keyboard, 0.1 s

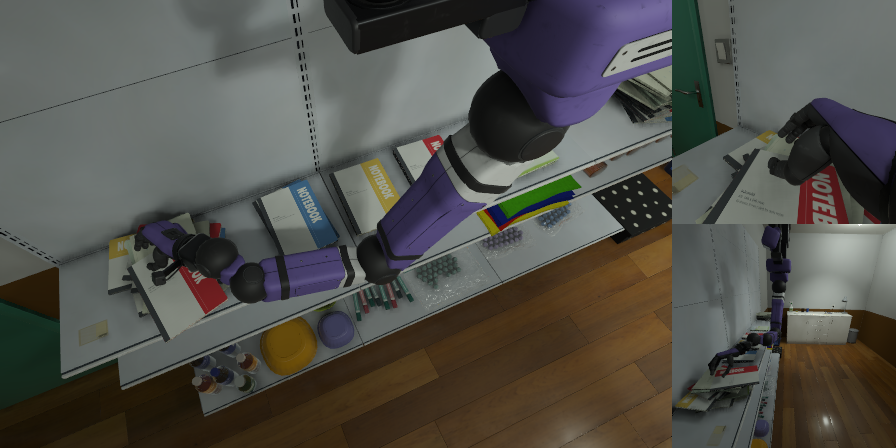R -449 696 329, -67 74 -12, -52 -34 79, 33, tips 15 23 122, 21 72 123, 4 72 123, -13 73 120, -27 74 108. Base. Camera 815, -4 87 50, 100 5 0

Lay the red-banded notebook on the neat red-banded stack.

> d8 r2 s8 i3 q1 j2
